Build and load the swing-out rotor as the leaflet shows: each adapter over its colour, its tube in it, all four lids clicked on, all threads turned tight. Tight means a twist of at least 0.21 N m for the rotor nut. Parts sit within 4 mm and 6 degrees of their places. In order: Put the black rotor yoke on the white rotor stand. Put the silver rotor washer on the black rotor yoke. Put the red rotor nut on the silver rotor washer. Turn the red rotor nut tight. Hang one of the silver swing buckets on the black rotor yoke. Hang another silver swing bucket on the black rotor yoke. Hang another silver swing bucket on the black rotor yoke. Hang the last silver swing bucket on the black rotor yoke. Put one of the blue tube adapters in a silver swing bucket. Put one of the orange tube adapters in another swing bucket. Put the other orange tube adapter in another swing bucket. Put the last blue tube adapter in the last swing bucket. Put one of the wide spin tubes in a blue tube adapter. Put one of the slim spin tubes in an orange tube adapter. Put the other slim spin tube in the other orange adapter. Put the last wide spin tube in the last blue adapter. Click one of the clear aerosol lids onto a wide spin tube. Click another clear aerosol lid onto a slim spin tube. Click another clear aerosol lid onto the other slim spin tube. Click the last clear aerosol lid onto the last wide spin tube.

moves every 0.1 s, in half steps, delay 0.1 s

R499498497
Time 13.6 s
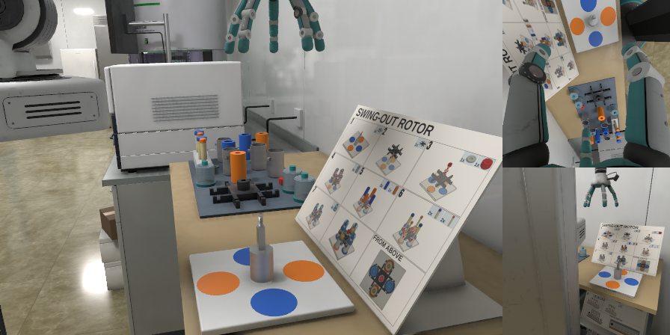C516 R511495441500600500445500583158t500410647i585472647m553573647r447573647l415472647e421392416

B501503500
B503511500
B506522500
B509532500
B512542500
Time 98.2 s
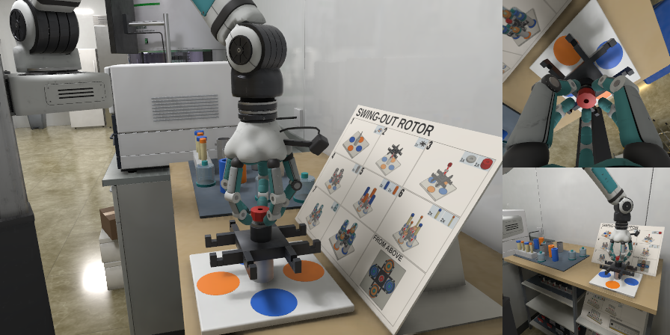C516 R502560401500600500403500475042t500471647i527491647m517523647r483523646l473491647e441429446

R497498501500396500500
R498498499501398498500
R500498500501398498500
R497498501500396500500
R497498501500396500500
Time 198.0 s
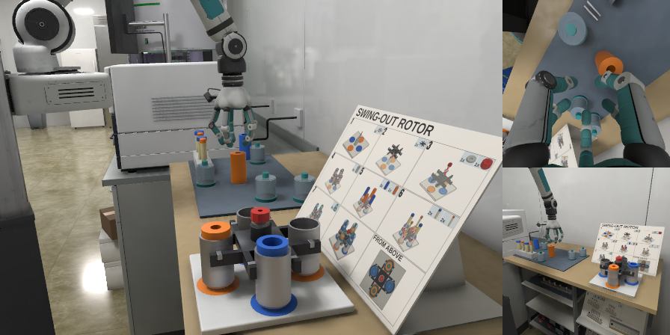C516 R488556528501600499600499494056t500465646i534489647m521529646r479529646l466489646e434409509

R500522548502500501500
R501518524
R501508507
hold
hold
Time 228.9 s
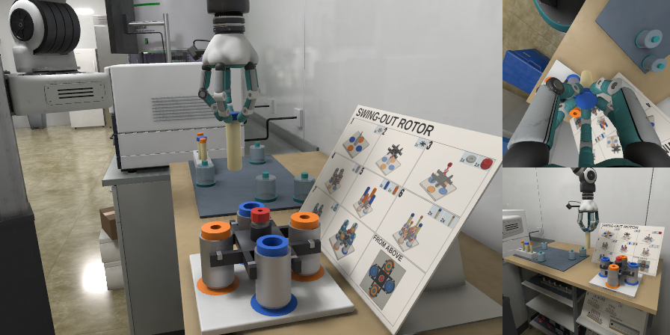C516 R491526441500600500600500495028t500478646i522493646m513518647r487518647l479493646e419400474

R527500394
R527498394
R525498393
R524498395
R524500395
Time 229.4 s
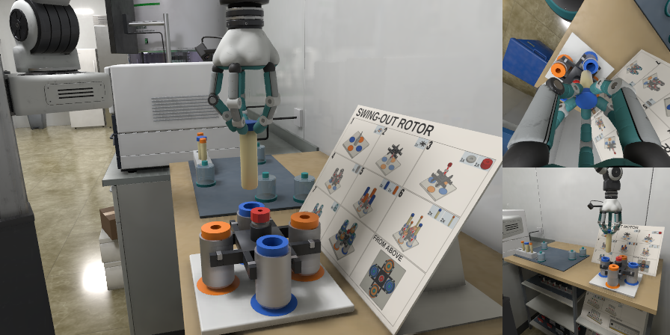C516 R499527412500600500600500495028t500478646i522493646m513518647r487518647l479493646e428409460

R525504398
R522514405
R518522421
R511530453
R503532482
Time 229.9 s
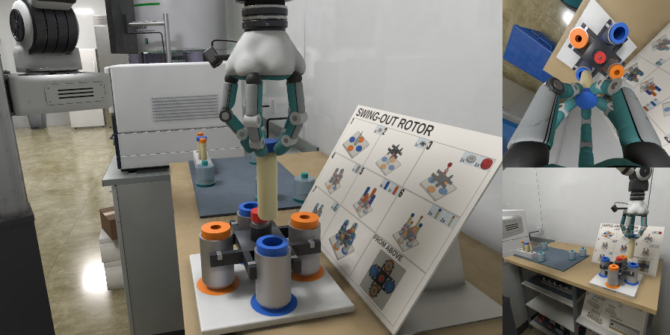C516 R505530385500600500600500495028t500478646i522493646m513518647r487518647l479493646e435424445

R499520497
hold
hold
R499498502t500512494i484506492m490483490l517508490
hold
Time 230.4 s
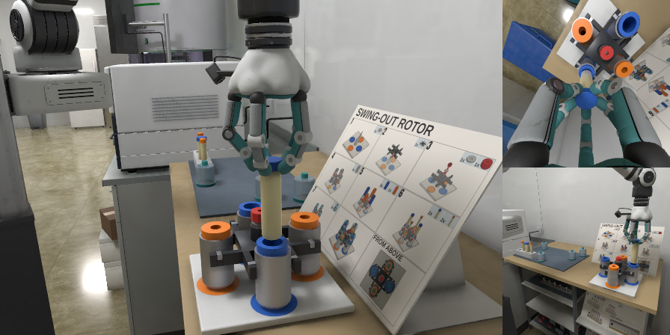C516 R506535382500600500600500495028t500478646i522493646m513518647r487518647l479493646e437427443

hold
R497498503
R496498505
hold
hold
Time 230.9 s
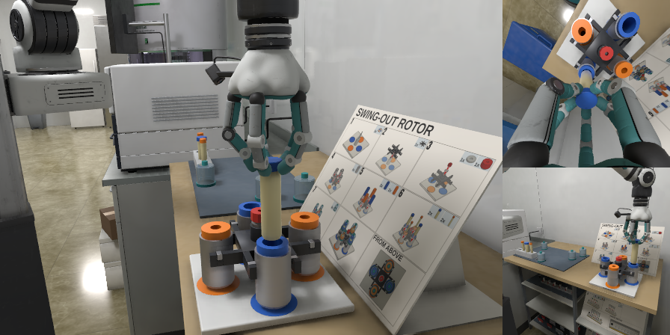C516 R506535382500600500600500495028t500478646i522493646m513518647r487518647l479493646e437427443

hold
R500502500
R503506499502500501500
hold
R498504499
R497506501
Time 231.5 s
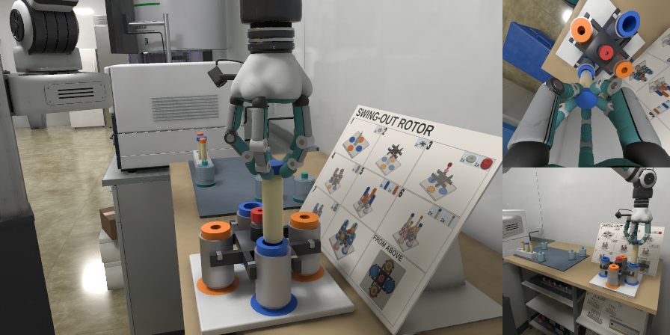C516 R506536382500600501600500495028t500478646i522493646m513518647r487518647l479493646e438428442

R497510501
R499516502
R499526502
R499540502
R497550501
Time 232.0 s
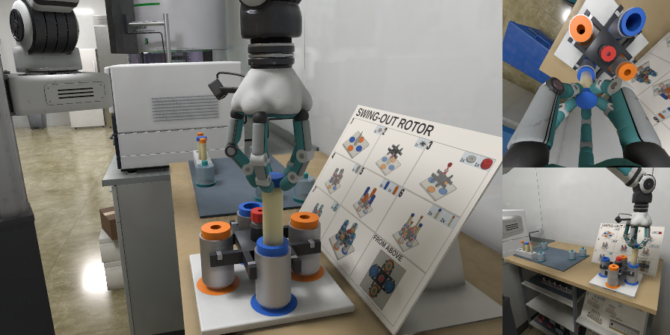C516 R506542382500600501600500495028t500478646i522493646m513518647r487518647l479493646e439430441

R497550501
R497548503500500500500t500509496i488505494m492487493r507487493l513505494
R499540502t500503499i496502498m497496498r503495498l505502498
R499532502t500499500i501500500m500501500r500501500l499500500
R497522501
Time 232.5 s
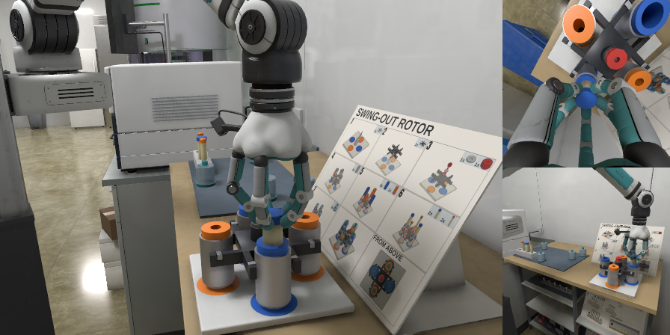C516 R506555382499600501600501495030t500477647i523493646m514518647r487518647l478493647e442437439

R497516501m501500500r500500499
R497508501t500499499i501500499m501500499r499500499l499500499
Rt500497499i503499499m502502499r498502499l497499499
Rt500494500i506498500m504505500r495506500l494498500
Rm503505500r496505500
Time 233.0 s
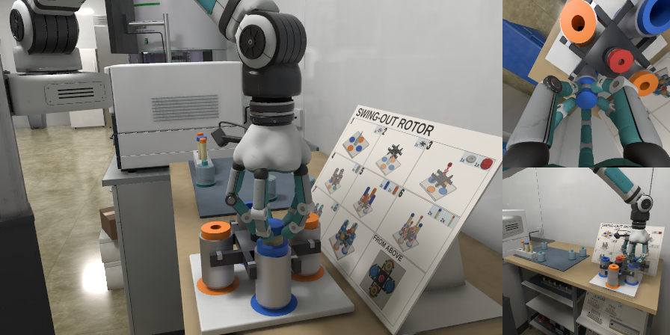C516 R506558382499600501600501495035t500474646i525492646m515520646r485520646l476492646e443439438

R499494502t500501501i500500501m498499500r501498500l501500501
R499476502t500504501i497501501m497496500l505501500
R497454507t500505500m497496500r503496500
R489444537t500504500i495502500m498497500r502498500
R481448568t500503499i496501499m498497499r502497499l504501499
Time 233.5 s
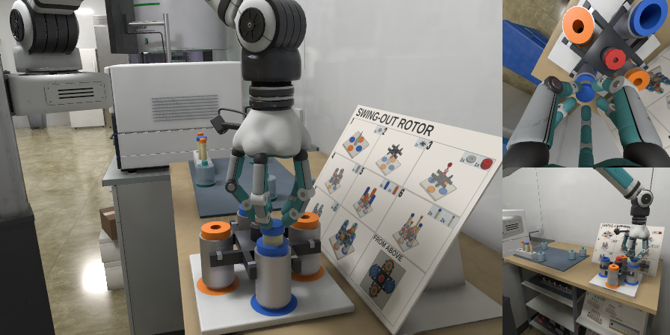C516 R506552383500600501600500495034t500475647i526492647m515520647r485520647l476492647e441436439

R475464591t500507497i491503496m494492496r506492496l509503496
R473482601t500501500i498500500m499500500r501500500l500501500
R472492605t500499501i500500501m501502501r499502501l498500501
R472496605
R472500605l498499501
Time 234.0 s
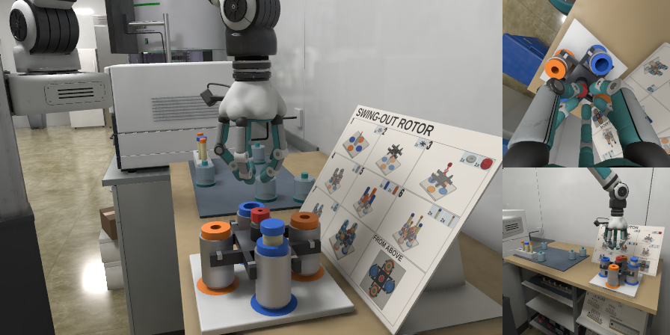C516 R499546409500600500600500495028t500478646i522493646m513518646r487518646l479494646e436419453

R471502607t500499500
R471500607
R471500607
R471500607
R472500605
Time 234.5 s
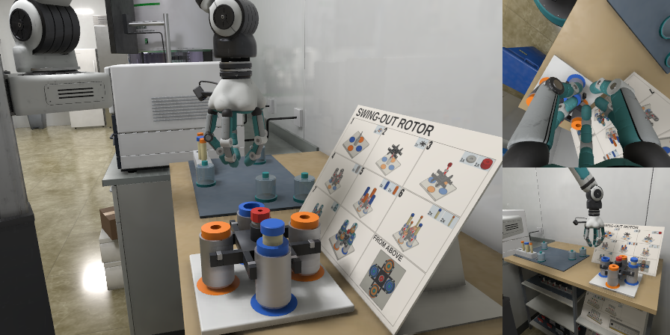C516 R492546439500600500600500495031t500477647i522493647m513519647r487519646l478493646e431409466

R472500605
R472502605
R472500605
R472500605
R470502604
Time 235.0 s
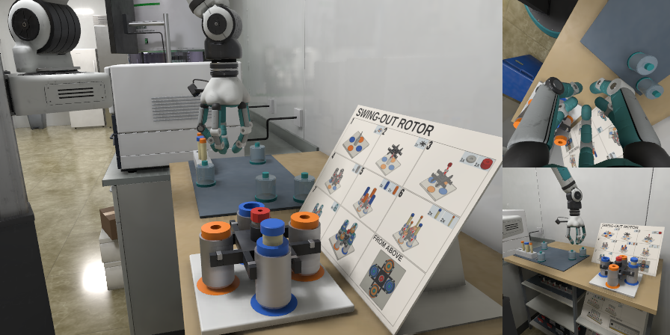C516 R485547468500600500600500495031t500477647i522493647m513519647r487519646l478493646e426403480

R472502605
R472500605
R472500603
R472500603
R472502603
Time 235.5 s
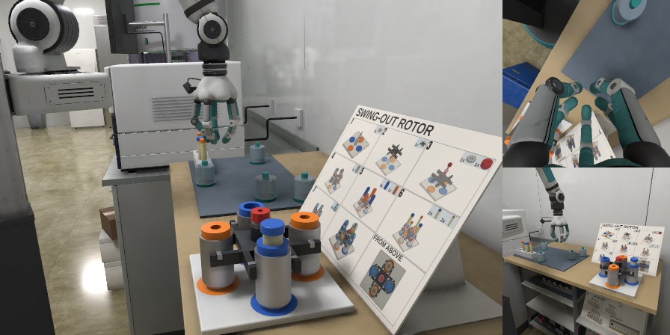C516 R477547497500600500600500495031t500477647i522493647m513519647r486519646l478493646e422400492

R474502604
R472502605
R472500605500500500500
R474500604
R474502604
